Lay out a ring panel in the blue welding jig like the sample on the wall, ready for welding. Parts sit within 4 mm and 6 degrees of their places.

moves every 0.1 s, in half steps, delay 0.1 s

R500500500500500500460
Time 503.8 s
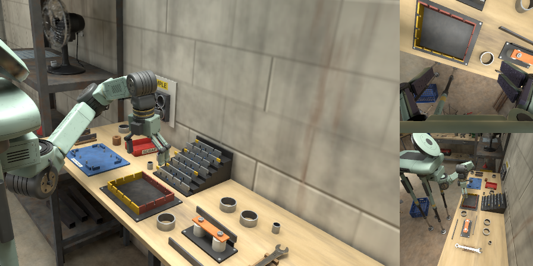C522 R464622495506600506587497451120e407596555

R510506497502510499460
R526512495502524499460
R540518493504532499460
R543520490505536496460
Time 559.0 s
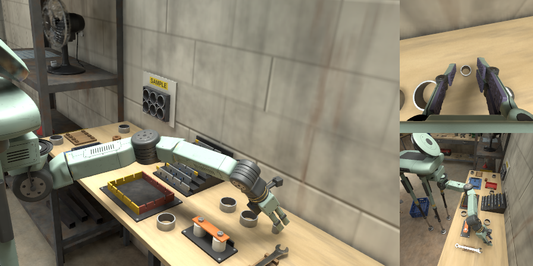C522 R571662478555578531549500413042e463620509

R504524505
R502520503
hold
hold
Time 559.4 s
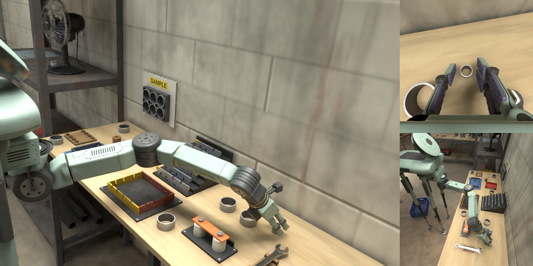C522 R572667479555578531549500413042e463622510

R500500500
R500500500500500500460
R501500502500500500460
R500500500500500500460
R500500500500500500462
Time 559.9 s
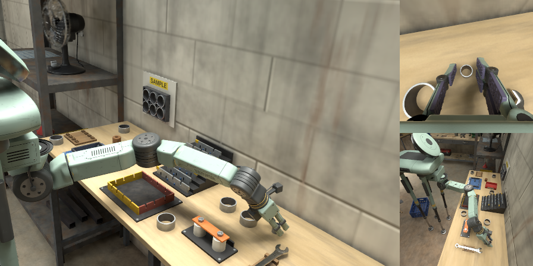C522 R572667479555578531549500413037e463622510

hold
hold
hold
hold
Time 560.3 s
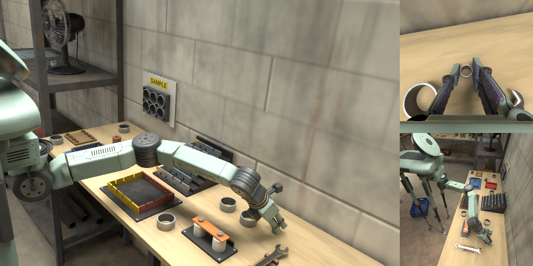C522 R572667479555578531549500413024e463622510

hold
hold
R500476500
R497450502
R484424509500498500500
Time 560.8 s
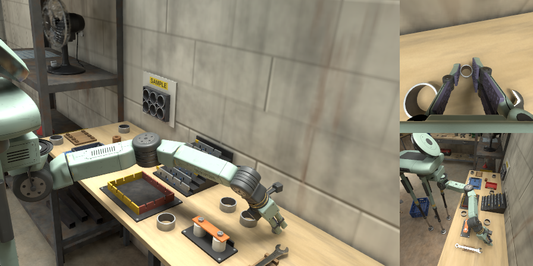C522 R572665479555578531549500413024e463622510

R469414518500496500500
R447422532500494500500
R424442545
R409466555500494503500
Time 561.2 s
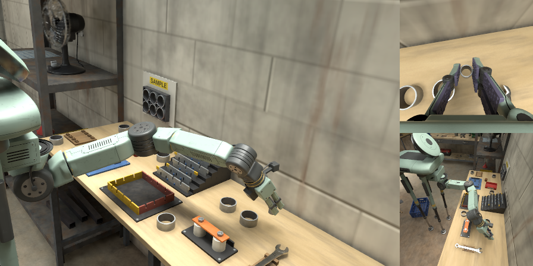C522 R566649483555577532551500414024e459613515

R404486559500494503500
R402496559501494502500e433488585
R400502560500494503500
R398502561500494503500
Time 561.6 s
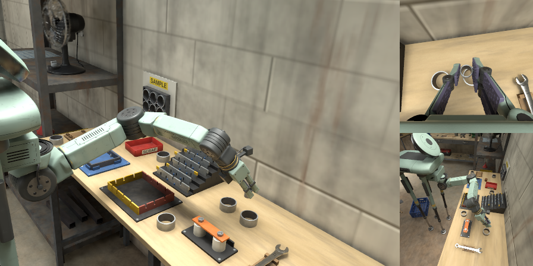C522 R546644495554577534554500416024e445607533

R400502560500494503500
R400502560500494503500
R403502560498494501500
R400502560500494500500
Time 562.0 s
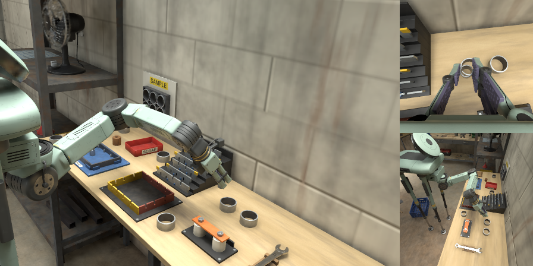C522 R524644508552577536557500418024e428606549

R400502560501494502500
R400502560500494503500
R400502560500494503500
R402502559e395522536
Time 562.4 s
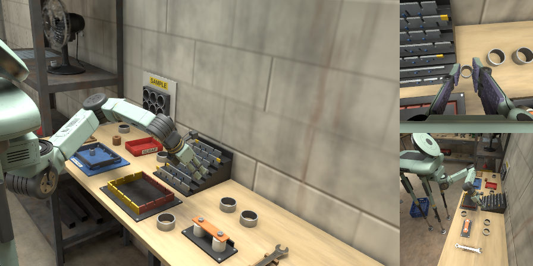C522 R503644521551577538560500420024e407606560

R400502560498494501500
R398502561498494501500
R400502563501494502500
R400502560501494502500
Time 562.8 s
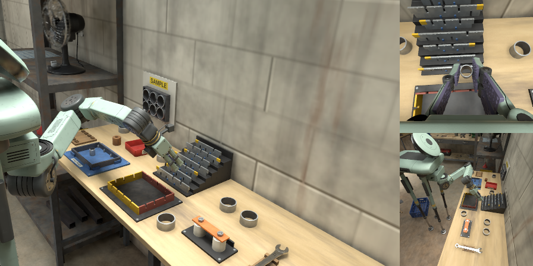C522 R482644533549577540563499422024e383611566

R402500559498494501500
R403500560498494501500
R400502560
R402502559501494502500e384560472
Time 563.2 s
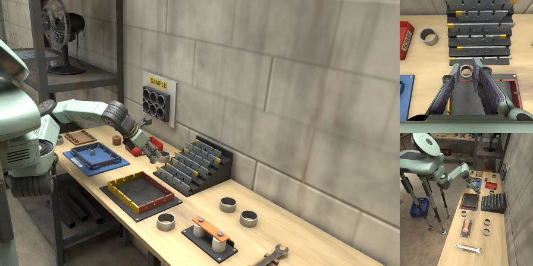C522 R461644546548578541566500425024e357620566

R400500560
R400500563498494501500
R398500561498494501500
R400500560500494500500
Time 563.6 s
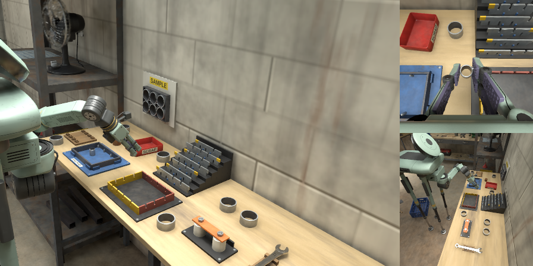C522 R439644559546578543568500427024e333633558

R403500557500494500500
R400506560500494500500
R404514559501494502500
R412536553501494502500
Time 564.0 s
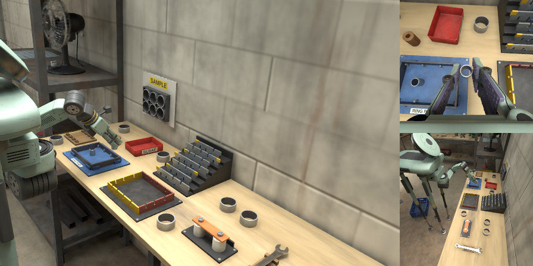C522 R418644572545578544571499430024e315647544

R422558546501494502500
R448574531
R475572516498496501500
R491548504
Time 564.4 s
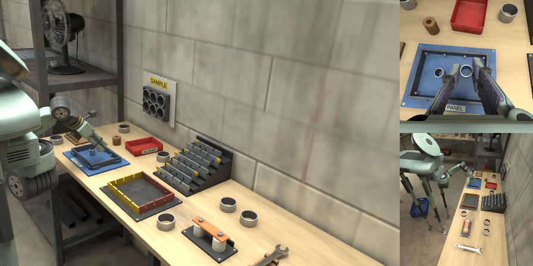C522 R402655581543577546573500432024e307662530

R497516500
hold
hold
R501506502
